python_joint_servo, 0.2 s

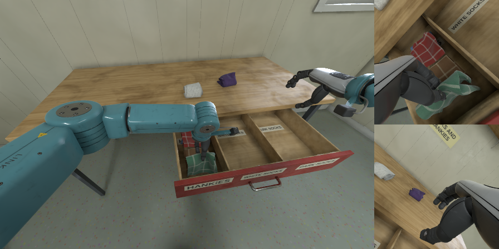R joints 39 62 -1 119 54 -60 21, 596 -360 982, 49 8 -87, 85 15 50, 59, tips 15 10 124, 21 84 125, 4 84 125. L joints 96 2 -95 84 68 -84 94, 498 -61 767, -38 -7 -92, -91 -16 39, 0, tips 14 -38 125, 22 -52 126, 3 -53 126. Torso joints 173. Base. Head 0 45. Camera 211 0 1227, 71 0 -71, 0 -100 0
right.servo_j([0.686, 1.074, -0.023, 2.074, 0.937, -1.053, 0.359])
right.gripper.move(0.059)
right.move_thumb(0.015, 0.010, 0.124)
right.move_index(0.021, 0.084, 0.125)
right.move_middle(0.004, 0.084, 0.125)
left.servo_j([1.678, 0.033, -1.657, 1.458, 1.183, -1.473, 1.638])
left.gripper.move(0.000)
left.move_thumb(0.014, -0.038, 0.125)
left.move_index(0.022, -0.052, 0.126)
left.move_middle(0.003, -0.053, 0.126)
torso.move(0.173)
base.move(0.000, 0.000, 0.000)
head.move(-0.001, 0.784)

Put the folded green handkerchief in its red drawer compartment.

right.servo_j([0.687, 1.074, -0.023, 2.075, 0.938, -1.054, 0.359])
right.gripper.move(0.060)
right.move_thumb(0.015, 0.009, 0.124)
right.move_index(0.021, 0.085, 0.125)
right.move_middle(0.004, 0.085, 0.125)
left.servo_j([1.670, 0.029, -1.651, 1.401, 1.198, -1.456, 1.586])
left.move_thumb(0.021, -0.078, 0.103)
left.move_index(0.018, -0.025, 0.112)
left.move_middle(0.005, -0.038, 0.118)
